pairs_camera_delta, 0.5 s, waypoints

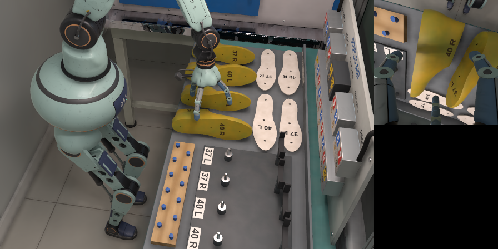R 66 -72 1467, 4 79 61, 42 -57 70, 142, tips 0 -80 147, 69 40 147, -69 40 147. Base. Camera 1137, 0 -68 -74

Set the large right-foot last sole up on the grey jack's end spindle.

position x=+2 y=+50 z=+38 rotation rx=+0.0 ry=+0.2 rz=-0.2 grip=-9 thumb thumb_x=+0 thumb_y=+5 thumb_z=+0 index index_x=-4 index_y=-2 index_z=+0 middle middle_x=+5 middle_y=-3 middle_z=+0 | base forward=+0 left=+0 turn_left=+0.0
